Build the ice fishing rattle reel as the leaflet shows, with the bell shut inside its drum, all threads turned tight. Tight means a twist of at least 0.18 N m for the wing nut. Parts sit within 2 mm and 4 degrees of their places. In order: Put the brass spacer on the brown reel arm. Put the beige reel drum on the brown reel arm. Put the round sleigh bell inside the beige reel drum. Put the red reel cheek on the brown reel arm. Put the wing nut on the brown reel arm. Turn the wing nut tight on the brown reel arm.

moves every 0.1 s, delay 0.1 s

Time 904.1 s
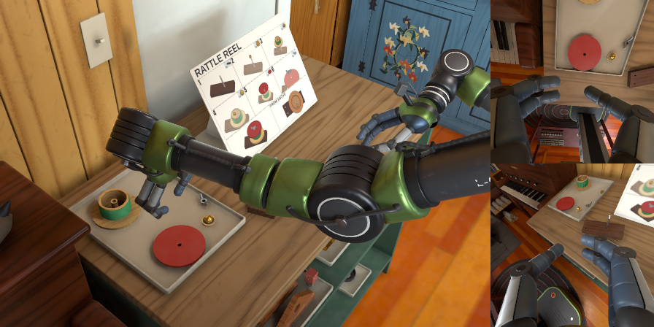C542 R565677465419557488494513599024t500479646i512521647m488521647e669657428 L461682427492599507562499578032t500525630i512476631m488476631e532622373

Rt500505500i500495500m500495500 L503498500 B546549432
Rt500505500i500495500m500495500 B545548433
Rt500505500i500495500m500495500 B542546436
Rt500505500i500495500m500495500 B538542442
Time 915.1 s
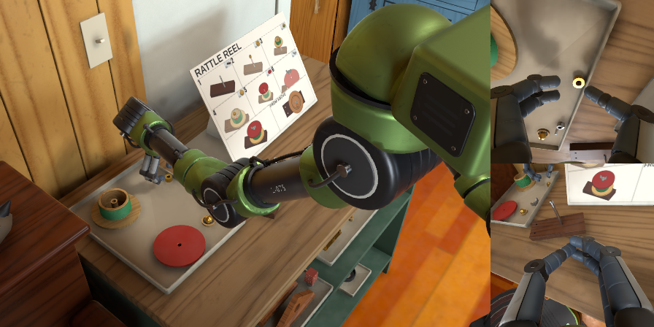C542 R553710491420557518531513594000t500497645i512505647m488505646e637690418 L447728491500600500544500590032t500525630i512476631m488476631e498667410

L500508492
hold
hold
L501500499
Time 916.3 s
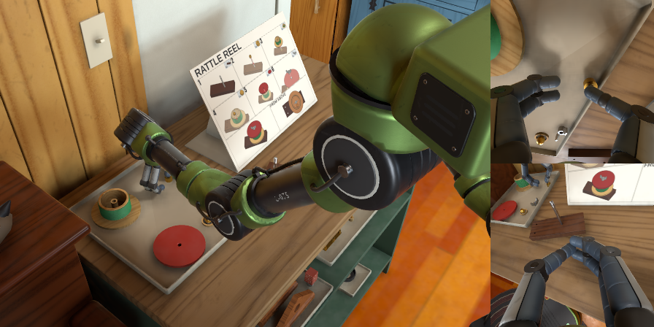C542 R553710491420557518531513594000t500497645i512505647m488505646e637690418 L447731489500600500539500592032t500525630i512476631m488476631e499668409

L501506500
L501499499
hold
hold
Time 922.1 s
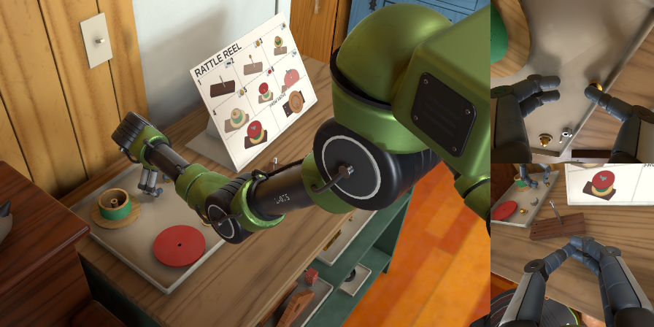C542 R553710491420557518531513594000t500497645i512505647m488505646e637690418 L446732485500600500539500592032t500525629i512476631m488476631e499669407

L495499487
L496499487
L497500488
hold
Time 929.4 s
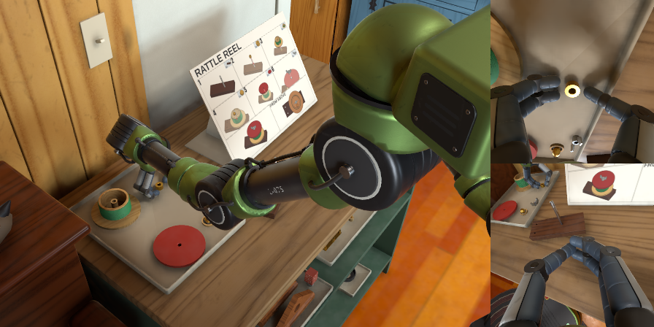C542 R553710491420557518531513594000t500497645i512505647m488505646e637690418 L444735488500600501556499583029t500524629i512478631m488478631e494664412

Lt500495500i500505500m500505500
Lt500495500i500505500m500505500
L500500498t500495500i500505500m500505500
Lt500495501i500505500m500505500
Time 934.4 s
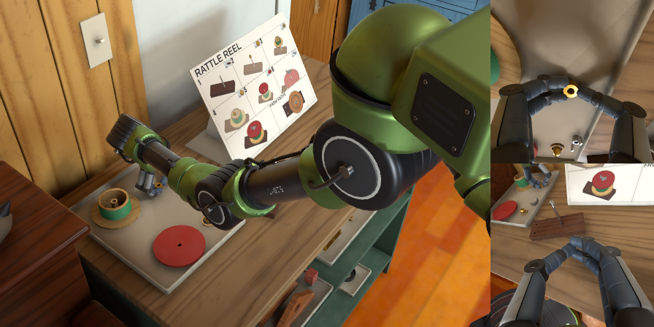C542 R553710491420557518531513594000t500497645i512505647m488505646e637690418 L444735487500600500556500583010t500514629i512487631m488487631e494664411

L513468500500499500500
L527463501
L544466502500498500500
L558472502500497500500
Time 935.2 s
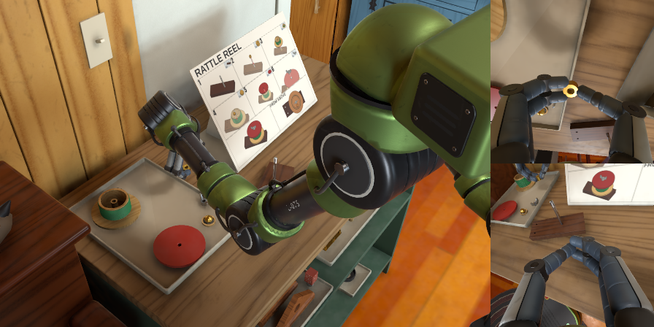C542 R553710491420557518531513594000t500497645i512505647m488505646e637690418 L469719489499600500551500586010t500514629i512487631m488487631e512677404

L570484501500492499500
L569480501500491499500
L568477501500492500500
L568477502500493500500
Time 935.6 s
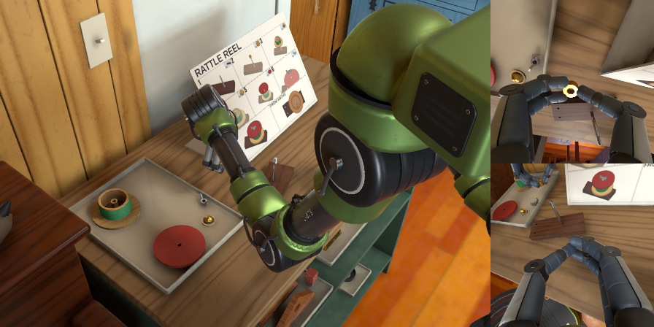C542 R553710491420557518531513594000t500497645i512505647m488505646e637690418 L488715490500600500544500590010t500514629i512487631m488487631e521681400

L566480502500495500500
L562485502499495500500
L551493501
L539500501500497499500
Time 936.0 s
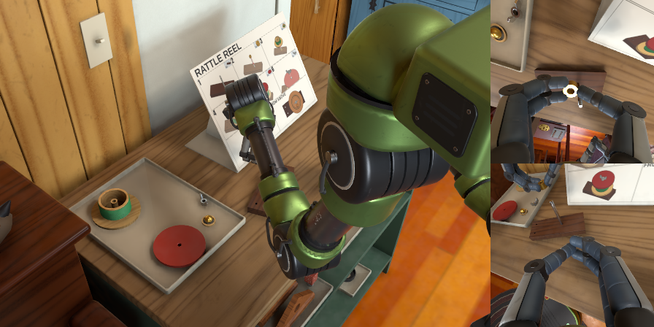C542 R553710491420557518531513594000t500497645i512505647m488505646e637690418 L509709491499600500538500592010t500514629i512487631m488487631e529684398

L523503500
hold
hold
hold
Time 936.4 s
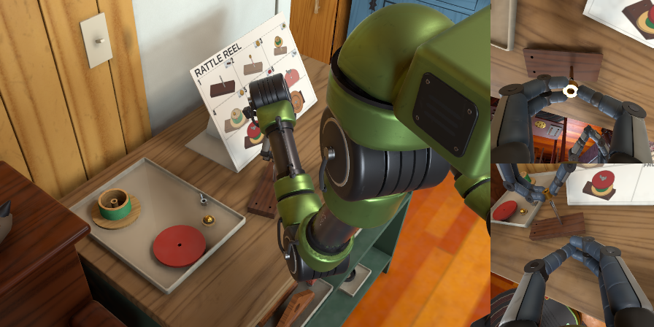C542 R553710491420557518531513594000t500497645i512505647m488505646e637690418 L519709491500600500536500593010t500514629i512487631m488487631e532685397

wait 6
L500501498
L500504498
L500508498
L500510498
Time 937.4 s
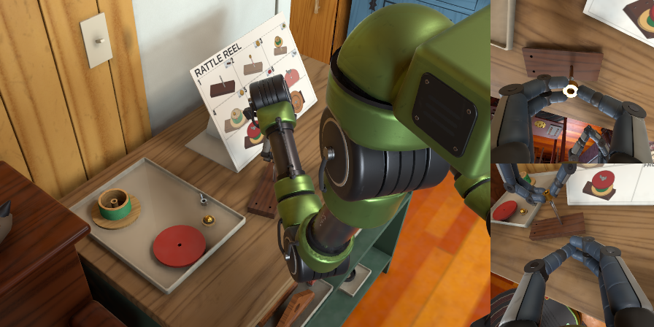C542 R553710491420557518531513594000t500497645i512505647m488505646e637690418 L519709491500600500536500593010t500514629i512487631m488487631e532685396

L500508498
L500505499
hold
hold
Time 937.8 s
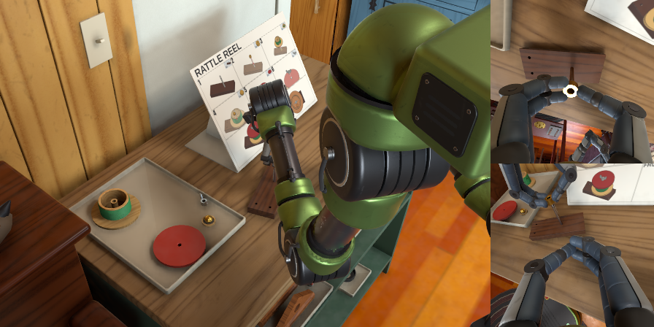C542 R553710491420557518531513594000t500497645i512505647m488505646e637690418 L519712491500600500536500593010t500514629i512487631m488487631e533685395

hold
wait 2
L500511499
L500524499
L500538499
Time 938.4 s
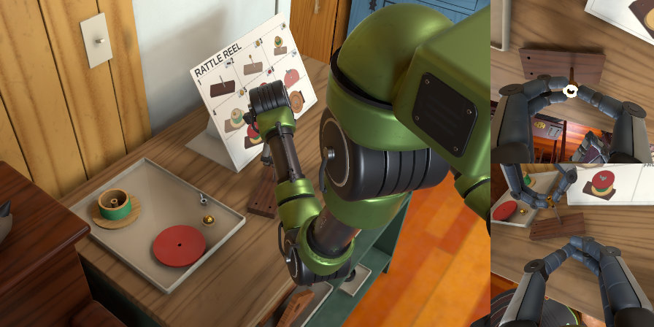C542 R553710491420557518531513594000t500497645i512505647m488505646e637690418 L519714491500600500536500593010t500514629i512487631m488487631e533685394

L500544498
L500541498
L500533498500500501500
L500521499
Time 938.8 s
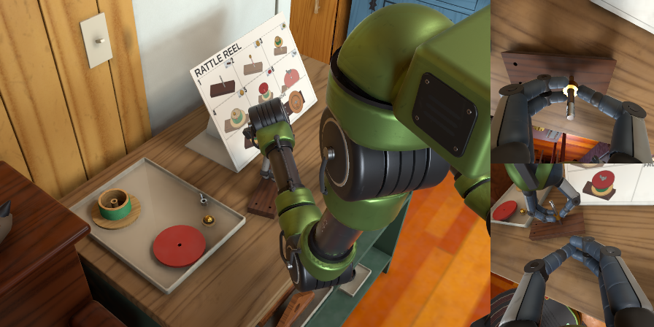C542 R553710491420557518531513594000t500497645i512505647m488505646e637690418 L519727491500600500536500593010t500514629i512487631m488487631e533686392

hold
hold
hold
hold
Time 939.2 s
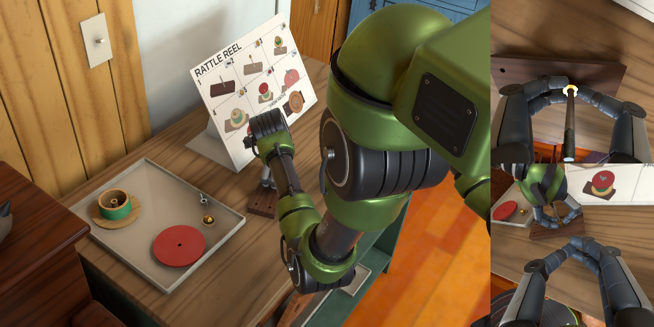C542 R553710491420557518531513594000t500497645i512505647m488505646e637690418 L519731491499600500536501593010t500514629i512487631m488487631e534686391

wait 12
Lt500498499i500504497m500503498
hold
hold
hold
hold
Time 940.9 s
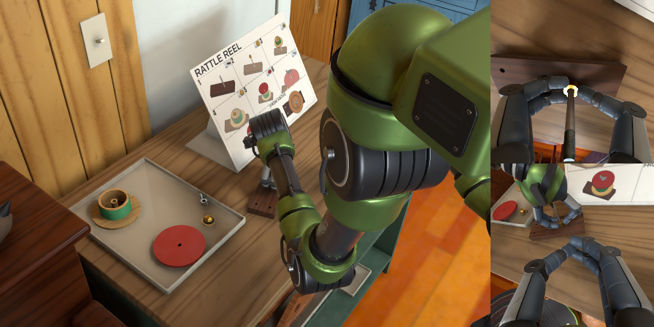C542 R553710491420557518531513594000t500497645i512505647m488505646e637690418 L519731491499600500536501593010t500515629i512487630m488488630e534686391

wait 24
Li500503499m500502499
L500496499t500499500i500501500m500501500
L500485499t500501500i500499500m500499500
L500471499t500502500i500498500m500498500
L501454499t500504500i500497500m500496500
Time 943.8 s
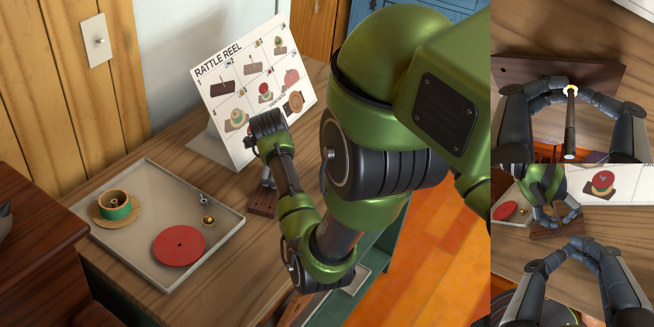C542 R553710491420557518531513594000t500497645i512505647m488505646e637690418 L519729491499600500536501593012t500516629i512486631m488487631e533686392

L499442499t500504500i500495500m500495500
L491439497t500511500i500489500m500488500
L479445494t500518505i500482504m500482504
L461463489t500523515i500476515m500476515
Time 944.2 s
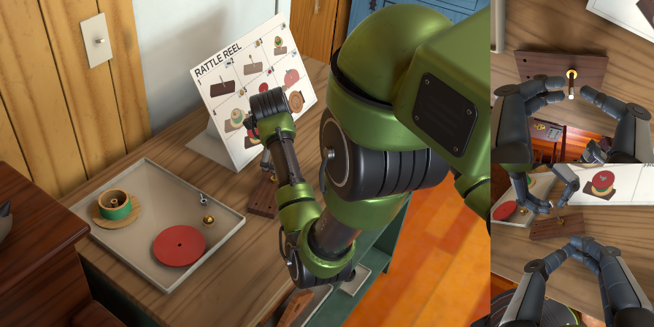C542 R553710491420557518531513594000t500497645i512505647m488505646e637690418 L518712491499600500536500593028t500523630i512479631m488479631e532685396

L445481486t500524515i500475515m500475515
L434497482
L430504482500500499500i500492503m500492503
L429508481
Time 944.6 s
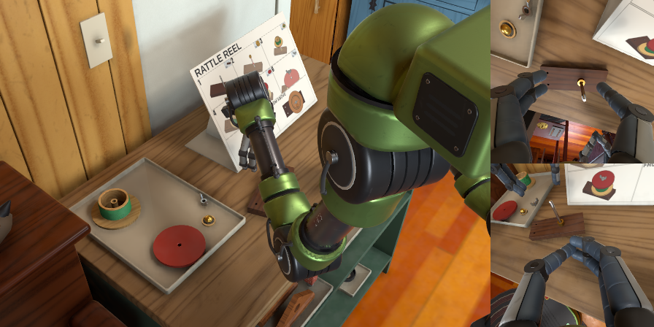C542 R553710491420557518531513594000t500497645i512505647m488505646e637690418 L501706486500600500536500593081t500550645i512451646m488451646e525684397

L429509481t500501500
L429509481
L429508481
L429505480
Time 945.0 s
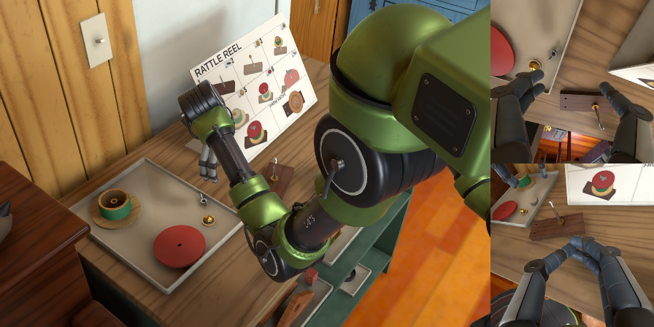C542 R553710491420557518531513594000t500497645i512505647m488505646e637690418 L478709481501600500536500593084t500551645i512450647m488450647e517682397

L429501480
L429499480
L429497481
L429497481
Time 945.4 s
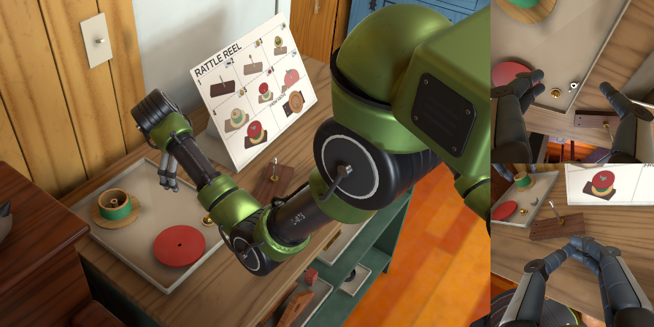C542 R553710491420557518531513594000t500497645i512505647m488505646e637690418 L455710475501600500536500593084t500551645i512450647m488450647e505677399

L429498482
L431502482
L435506483
L449512486
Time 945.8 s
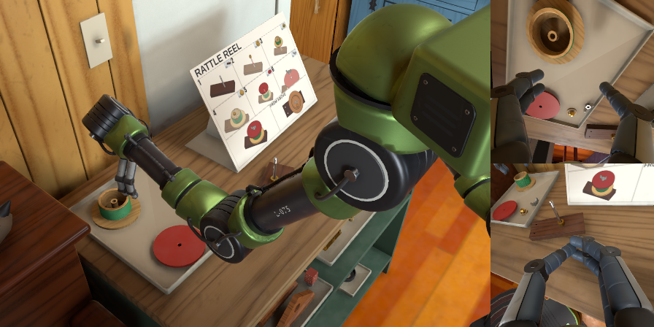C542 R553710491420557518531513594000t500497645i512505647m488505646e637690418 L433710469501600500536500593084t500551645i512450647m488450647e492669400

L464516490
L480513494
hold
hold
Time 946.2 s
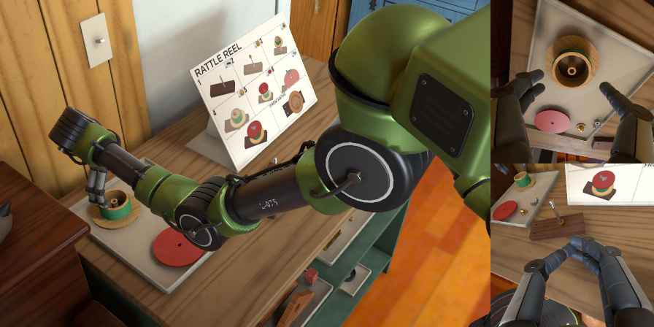C542 R553710491420557518531513594000t500497645i512505647m488505646e637690418 L421715466501600500536500593084t500551645i512450647m488450647e486664401

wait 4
L502499500
hold
hold
L502498500
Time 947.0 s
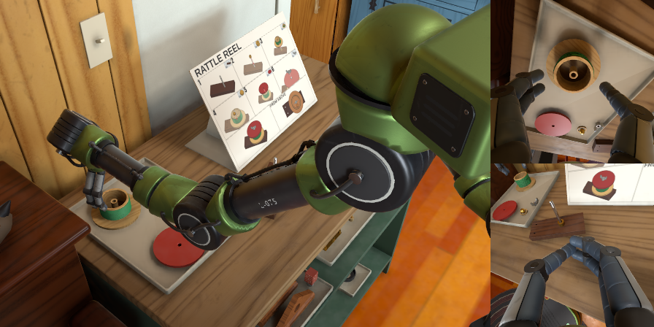C542 R553710491420557518531513594000t500497645i512505647m488505646e637690418 L420715466500600500536500593084t500551645i512450647m488450647e486664401

L502502501
L503510502
L503519502
L502526502
L502528501
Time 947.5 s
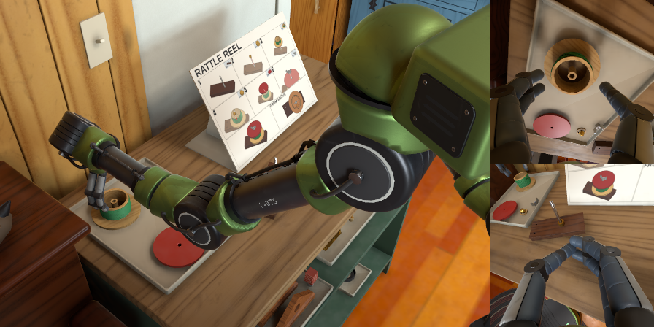C542 R553710491420557518531513594000t500497645i512505647m488505646e637690418 L421719466500600500536500593084t500551645i512450647m488450647e486664401

L501524500
L502517499
L501509499
hold
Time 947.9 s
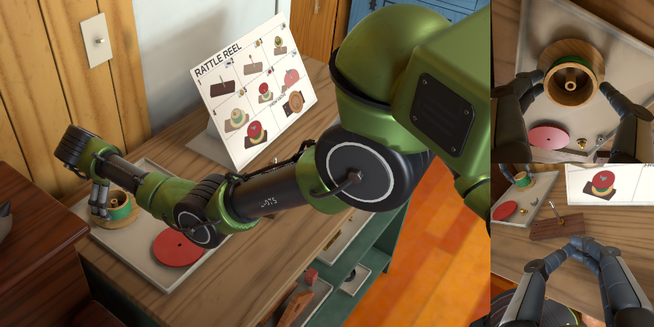C542 R553710491420557518531513594000t500497645i512505647m488505646e637690418 L421726467500600500536500593084t500551645i512450647m488450647e486664401

hold
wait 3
Lt500497500i500502500m500503500
Lt500495500i500505500m500505500
Lt500495500m500505500
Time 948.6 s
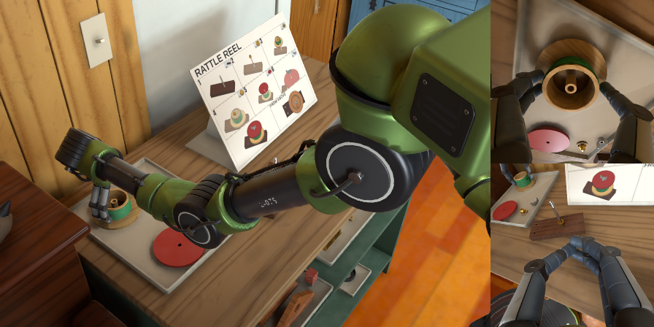C542 R553710491420557518531513594000t500497645i512505647m488505646e637690418 L421727467500600500536500593081t500550645i512451647m488451647e486664401

Lt500495498i500505499m500505498
Lt500495496i500505497m500505496
Lt500494493i500505494m500506493
Lt500495493i500505493m500505493
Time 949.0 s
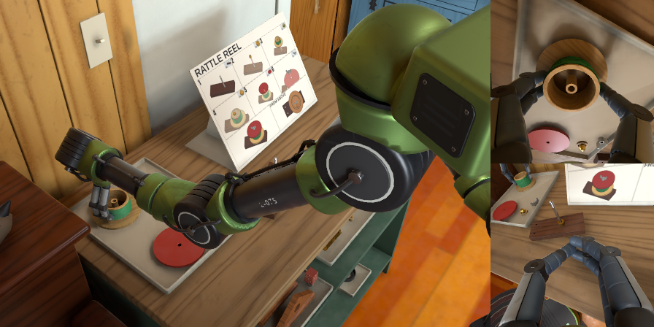C542 R553710491420557518531513594000t500497645i512505647m488505646e637690418 L421727467500600500536500593067t500543642i512458644m488459643e486664401

Lt500498501i500501501m500501501
Lt500494503i500504503m500503503
Lt500489502i500508503m500507503
Lt500487499i500511500m500510500
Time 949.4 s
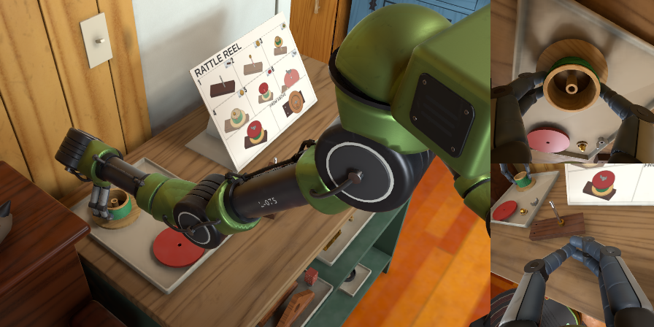C542 R553710491420557518531513594000t500497645i512505647m488505646e637690418 L421727467500600500536500593065t500541642i512459644m488459643e486664401

Lm500510499
Lt500488498
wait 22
L501489500
L504479500
L515468503
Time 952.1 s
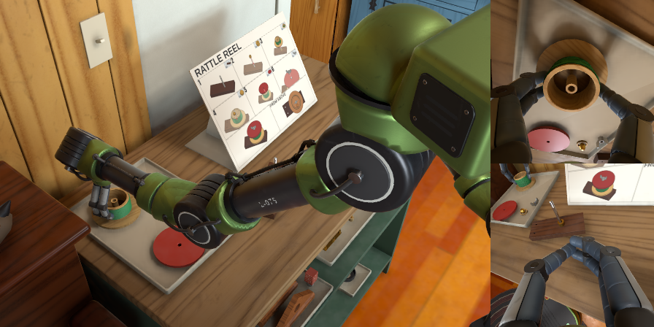C542 R553710491420557518531513594000t500497645i512505647m488505646e637690418 L421726467500600500536500593064t500541642i512459644m488460643e486664401

L531464506
L548467510
L561474513
L568481514
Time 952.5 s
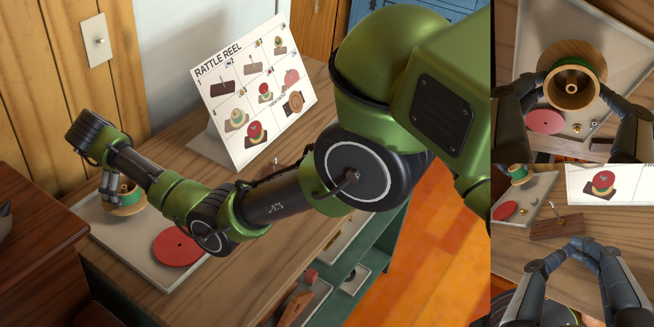C542 R553710491420557518531513594000t500497645i512505647m488505646e637690418 L430716469500600500536500593064t500541642i512459644m488460643e491669400

L571486515
L572487515
L572487515
L572485515
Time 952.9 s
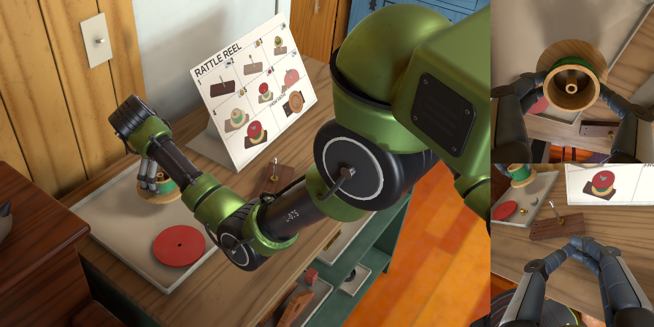C542 R553710491420557518531513594000t500497645i512505647m488505646e637690418 L452711474500600500536500593064t500541642i512459644m488460643e504676399

L571482514
L570479514
L569477514
L569477515
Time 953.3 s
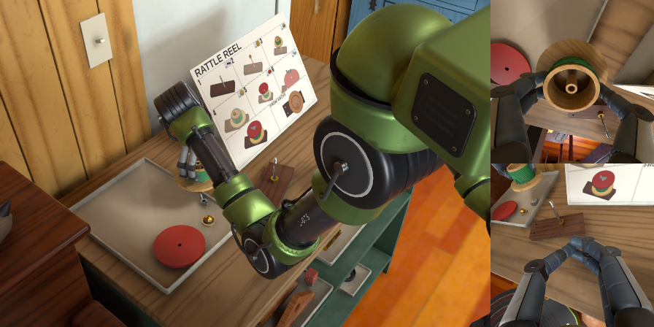C542 R553710491420557518531513594000t500497645i512505647m488505646e637690418 L477705480500600500536500593064t500541642i512459644m488460643e517681398

L569478516
L570481517
L570486517
L569492517500501500500
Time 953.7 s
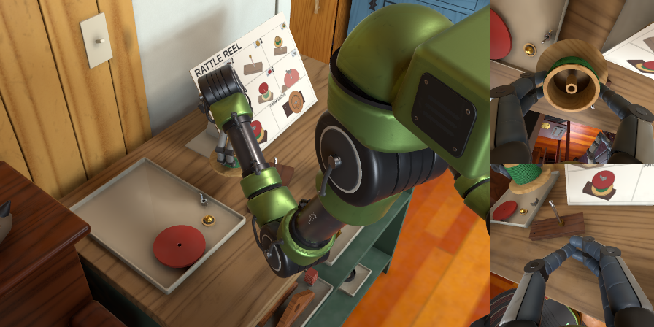C542 R553710491420557518531513594000t500497645i512505647m488505646e637690418 L499699486500600500536500593064t500541642i512459644m488460643e525683399

L565498516
L552504513
L538510509
L522509504
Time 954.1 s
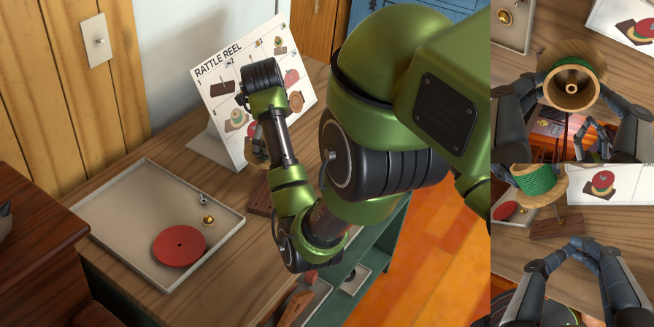C542 R553710491420557518531513594000t500497645i512505647m488505646e637690418 L517700491499600500536501593064t500541642i512459644m488460643e531683400

hold
hold
L501500499
hold
hold
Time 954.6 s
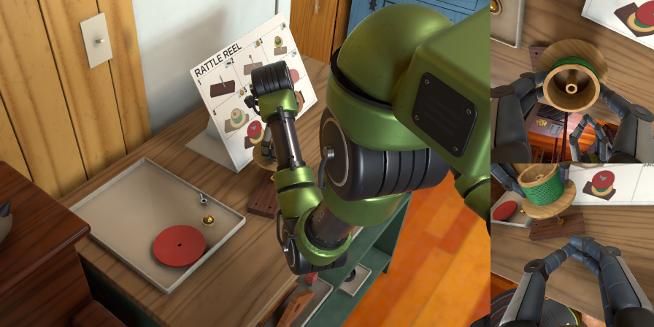C542 R553710491420557518531513594000t500497645i512505647m488505646e637690418 L520701491500600500536500593064t500541642i512459644m488460643e532683399

hold
hold
L499499498
hold
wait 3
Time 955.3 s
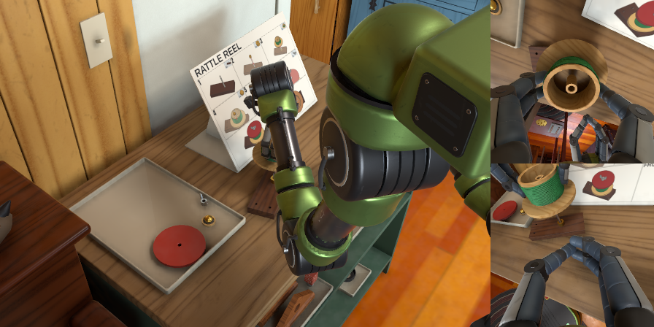C542 R553710491420557518531513594000t500497645i512505647m488505646e637690418 L520701491500600500536500593064t500541642i512459644m488460643e532684399

hold
L500502499501500501500
L499504498501500503500
L500509498
L500511498501500502500
hold
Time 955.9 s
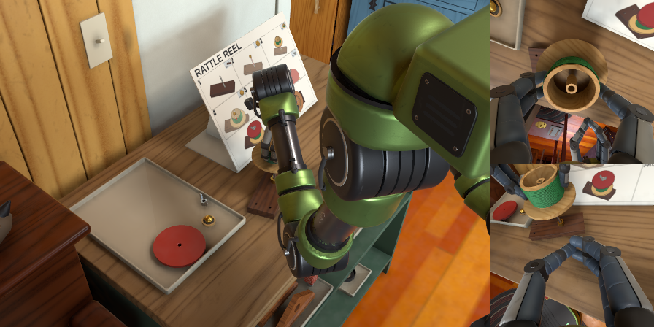C542 R553710491420557518531513594000t500497645i512505647m488505646e637690418 L519704491497600501536500593064t500541642i512459644m488460643e532684398

hold
L500501499
hold
hold
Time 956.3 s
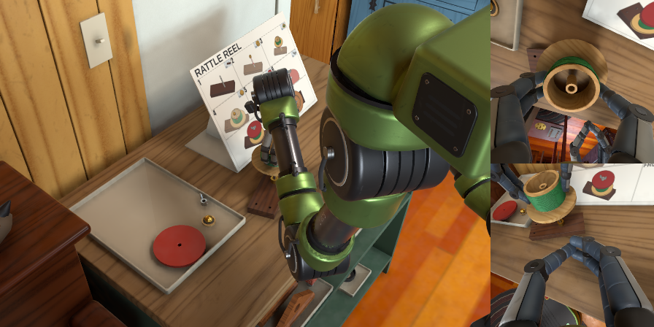C542 R553710491420557518531513594000t500497645i512505647m488505646e637690418 L519705491497600501536500593064t500541642i512459644m488460643e533684397

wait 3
L500509499
L500520499
L501532499
L501537499
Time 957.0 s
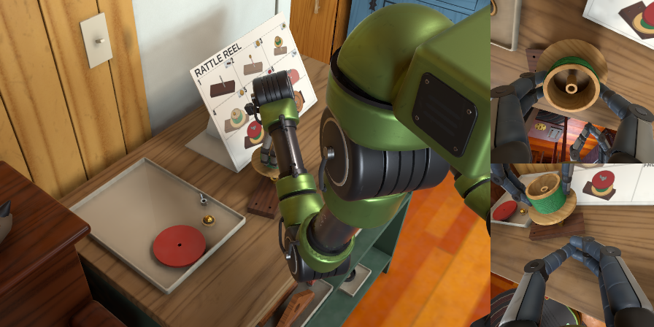C542 R553710491420557518531513594000t500497645i512505647m488505646e637690418 L519709491497600501536500593064t500541642i512459644m488460643e533685395

L501534499
L500528499
L500517499
hold
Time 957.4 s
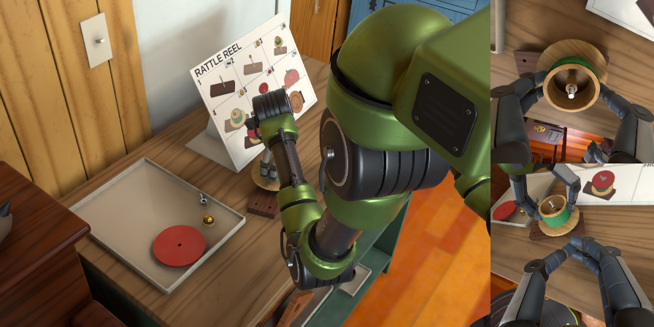C542 R553710491420557518531513594000t500497645i512505647m488505646e637690418 L519718491497600501536500593064t500541642i512459644m488460643e534686393

L500502499
hold
hold
hold
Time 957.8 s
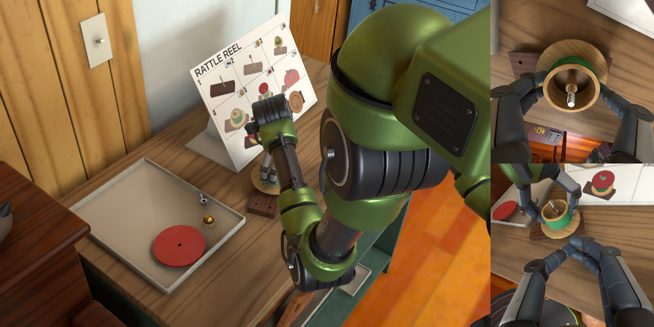C542 R553710491420557518531513594000t500497645i512505647m488505646e637690418 L519721491497600501536500593064t500541642i512459644m488460643e534686392

L500499499t500490499i500509499m500509499
Lt500495500i500504500m500504500
L500498499t500500501i500500501m500500501
L500496499t500502503i500498503m500498503
L501490499t500503503i500497502m500497503
L501482499t500503502i500496501m500496502
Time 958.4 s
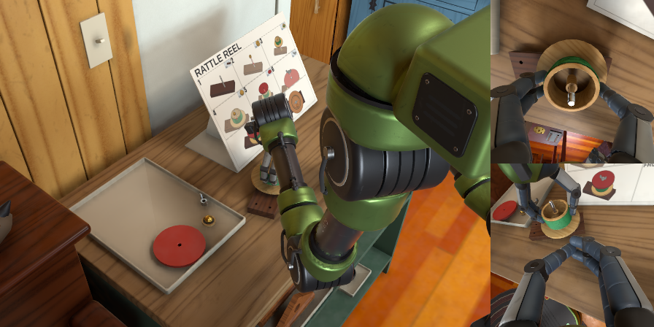C542 R553710491420557518531513594000t500497645i512505647m488505646e637690418 L519720491497600501536500593070t500543644i512456647m488457646e534686392

L501474499t500506501i500495500m500494501
L500471499
L500477499t500505500i500497500
Lm500498500
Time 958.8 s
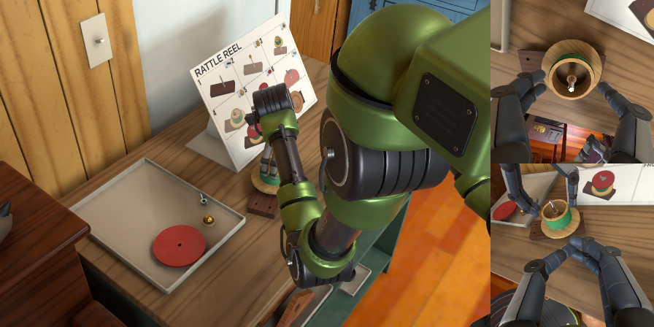C542 R553710491420557518531513594000t500497645i512505647m488505646e637690418 L519712491497600501536500593080t500549645i512452647m488452647e533685394

hold
Li500499500
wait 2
L500499499
R500496499e500496501 L500495499e500496501
R500489499e500490501 L500489499e500489501
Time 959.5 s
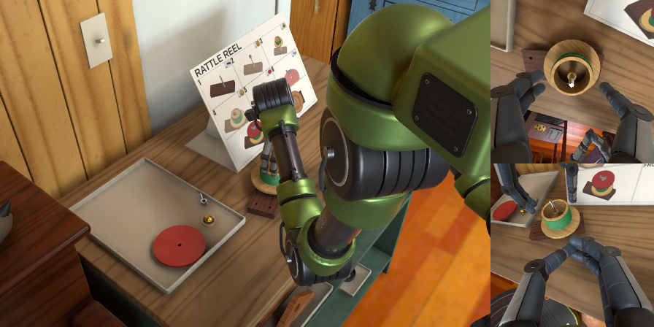C542 R553710491420557518531513594000t500497645i512505647m488505646e637690418 L519711491497600501536500593082t500550645i512451647m488451647e533685395

R500480499e500481501 L500480499e500481501
R500472499e499475501 L501473499e500475502
R500466499e499472502 L501466499e499471503
R501466499e499471502 L501466499e499470503
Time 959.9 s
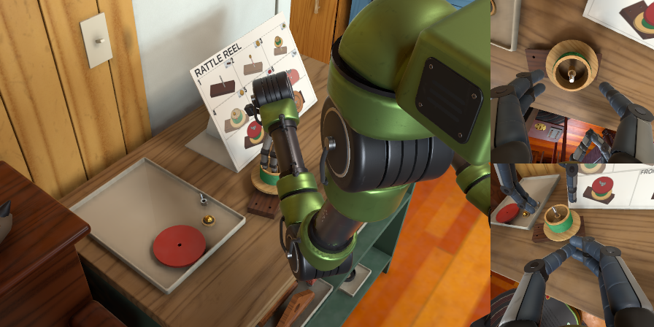C542 R553704491420557518531513594000t500497645i512505647m488505646e637684419 L519704491497600501536500593082t500550645i512451647m488451647e533678395

R500467499e499471501 L500466499e499470503
R500469499e500471501 L500469499e500471502
R500470499e500472501 L500471499e500471501
R500472499e500472501 L500472499e500472501
